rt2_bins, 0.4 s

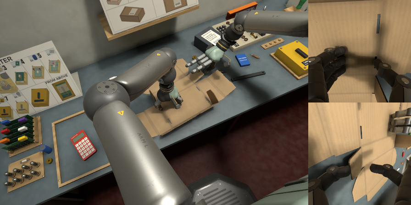R 668 -131 46, -7 66 -75, -9 74 67, 33, tips 0 -25 127, 23 100 131, 0 26 131, -23 100 132. L 576 93 20, 0 0 -100, -1 100 0, 55, tips 0 38 145, 23 -35 146, 0 -36 146, -23 -36 146. Base. Camera 179 243 763, 51 -11 -85, -38 -92 -11

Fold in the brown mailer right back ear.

0 126 142 142 110 126 127 189 128 127 129 128 128 128 128 128 128 128 128 128 128 128 128 128 128 128 143 128 128 128 128 128 128 128 128 128 128 128 128 128 128 128
